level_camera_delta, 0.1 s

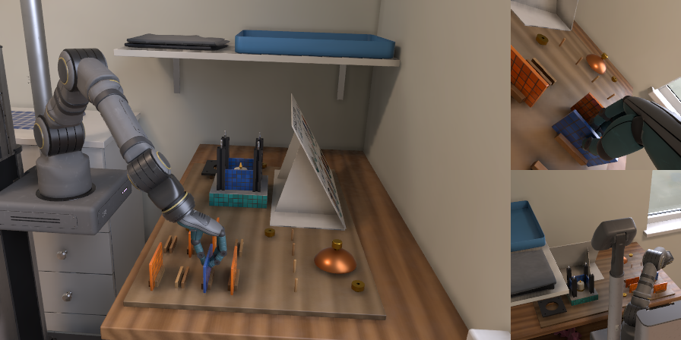R -78 482 802, 0 100 0, 100 0 -4, 2, tips 13 32 104, 20 47 105, 6 46 106. Base. Camera 1344, 1 34 94, 100 -3 0

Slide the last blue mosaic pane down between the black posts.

R500472501500500500498t500504499i499498499m500498499
